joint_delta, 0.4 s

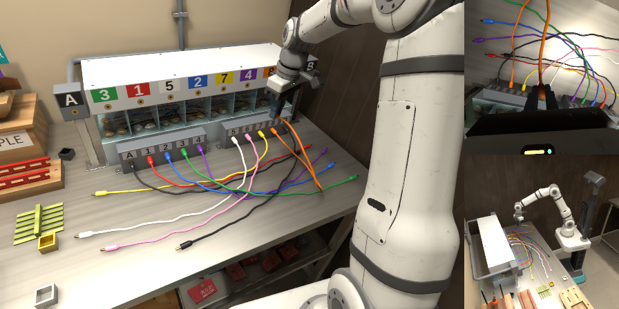R joints 10 22 98 5 57 -44, 590 -76 212, 7 6 -100, -51 86 2, 13. Torso joints 508. Base. Camera -1 259 615, 71 -25 -65, -28 -96 7

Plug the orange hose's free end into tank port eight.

R534615279477592642487
